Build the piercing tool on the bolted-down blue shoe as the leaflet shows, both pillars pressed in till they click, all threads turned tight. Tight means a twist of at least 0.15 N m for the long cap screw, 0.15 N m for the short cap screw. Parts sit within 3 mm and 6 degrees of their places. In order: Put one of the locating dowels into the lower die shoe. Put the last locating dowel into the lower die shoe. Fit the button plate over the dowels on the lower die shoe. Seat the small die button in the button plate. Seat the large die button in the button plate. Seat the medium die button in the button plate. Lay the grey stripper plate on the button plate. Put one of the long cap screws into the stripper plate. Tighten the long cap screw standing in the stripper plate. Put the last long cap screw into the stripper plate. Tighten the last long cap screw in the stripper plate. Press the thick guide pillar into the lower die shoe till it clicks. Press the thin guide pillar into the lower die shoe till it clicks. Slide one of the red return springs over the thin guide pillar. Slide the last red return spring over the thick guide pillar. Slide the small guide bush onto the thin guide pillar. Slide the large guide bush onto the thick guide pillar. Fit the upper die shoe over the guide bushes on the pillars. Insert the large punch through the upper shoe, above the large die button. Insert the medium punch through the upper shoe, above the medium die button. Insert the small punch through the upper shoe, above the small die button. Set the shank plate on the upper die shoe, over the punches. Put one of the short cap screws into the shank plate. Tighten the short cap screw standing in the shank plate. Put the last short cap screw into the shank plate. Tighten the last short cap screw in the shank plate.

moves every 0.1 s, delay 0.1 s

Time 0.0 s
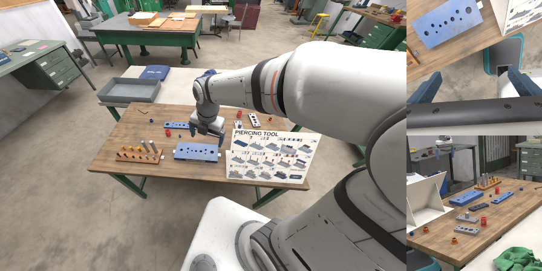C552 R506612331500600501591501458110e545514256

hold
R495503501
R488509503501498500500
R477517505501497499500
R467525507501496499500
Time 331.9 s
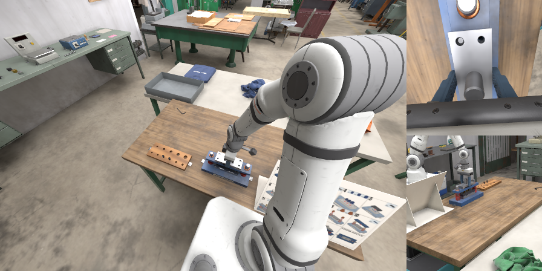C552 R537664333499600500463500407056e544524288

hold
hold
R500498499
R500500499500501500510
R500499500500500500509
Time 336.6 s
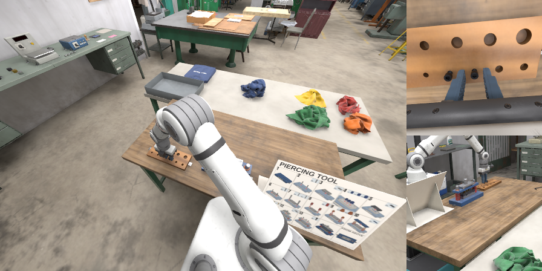C552 R451683348500600500592500462029e494556303

R500500500
hold
hold
hold
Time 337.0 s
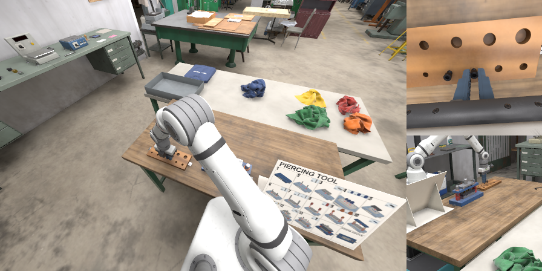C552 R451683348500600500593500462011e494556303

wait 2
R500491500
R500481500501499500500
R503471499500494500500
R507467499500487500500
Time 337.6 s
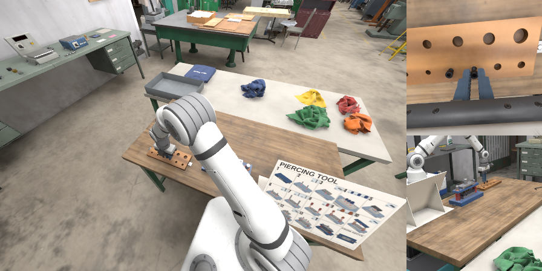C552 R452678348500600500593500463011e497552301

R516466498500477500500
R526468496500468500500
R534473494499464500500
R538480493499463500500
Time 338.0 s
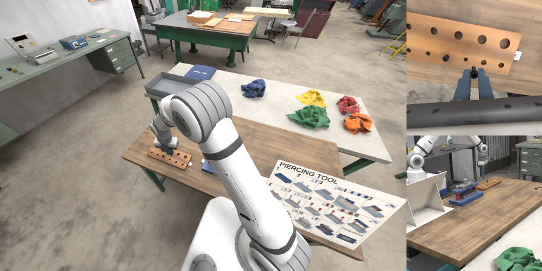C552 R460664347500600501600500500011e506540295

R540485493499463500500
R541487493500463500500
R541488492500463500500
R541489492500463500500
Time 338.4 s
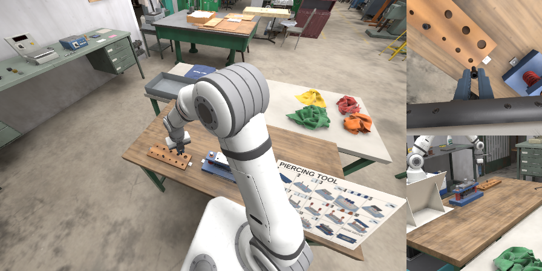C552 R477657344499600500585500553011e517532291

R542489493500463500500
R542489493500463499500
R542489493500463499500
R542489493499463500500
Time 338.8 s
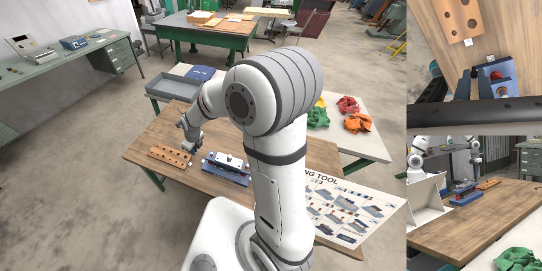C552 R495653341500600501545500589011e528525285

R542490493499463500500
R542491493500463500500
R540495493500464500500
R536499493500467499500
